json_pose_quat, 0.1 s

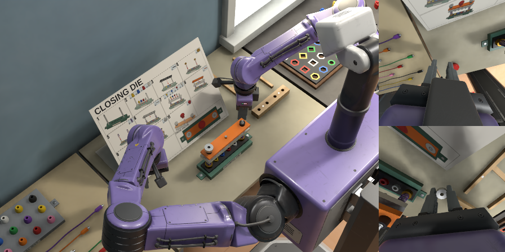R 459 -147 48, 0 0 -100, 71 -71 0, 25. L 429 263 131, 0 0 -100, -50 -87 0, 26. Base. Camera -234 704 1496, 43 -39 -81, -69 -72 -2
{"right": {"position": [0.459, -0.147, 0.048], "rotation": [0.002, -0.924, -0.382, -0.002], "gripper": 0.025}, "left": {"position": [0.429, 0.263, 0.131], "rotation": [0.001, 0.966, -0.258, -0.001], "gripper": 0.026}, "base": [0.000, 0.000, 0.000]}

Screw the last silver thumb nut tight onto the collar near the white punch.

{"right": {"position": [0.447, -0.137, 0.121], "rotation": [0.002, -0.899, -0.438, -0.002], "gripper": 0.015}, "left": {"position": [0.429, 0.263, 0.132]}}
